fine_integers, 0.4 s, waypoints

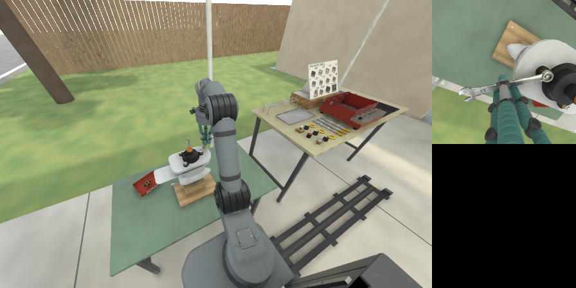R 595 -100 327, 1 3 -100, -94 33 0, 21. Base. Camera 16 133 863, 66 -34 -67, -45 -89 0
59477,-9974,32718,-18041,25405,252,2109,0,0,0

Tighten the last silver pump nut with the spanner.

55486,-12363,32758,-12066,28929,238,31,-2,-6,-3
